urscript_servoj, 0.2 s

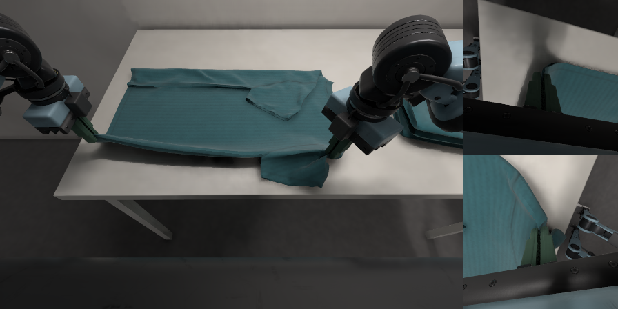R joints 116 51 -80 121 -90 96 -48, 439 -217 880, -1 0 -100, -89 -46 1, 3. L joints 101 59 -63 109 -97 101 -43, 490 326 868, 0 0 -100, 100 1 0, 4. Torso joints 342. Base. Head 0 57. Camera 205 0 1229, 54 0 -84, 0 -100 0
servoj([2.0167, 0.8934, -1.4009, 2.1109, -1.5711, 1.6793, -0.8322]) # right
rq_move(249) # right
servoj([1.7605, 1.0336, -1.1053, 1.8975, -1.6932, 1.7698, -0.7508]) # left
rq_move(247) # left
set_torso([0.342])
set_base([0.000, 0.000, 0.0000])
set_head([-0.0002, 0.9977])

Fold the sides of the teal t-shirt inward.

servoj([2.0515, 0.8625, -1.3781, 2.0344, -1.5387, 1.7142, -0.7432]) # right
rq_move(250) # right
servoj([1.7891, 1.0039, -1.0995, 1.8484, -1.6892, 1.7965, -0.7714]) # left
rq_move(248) # left
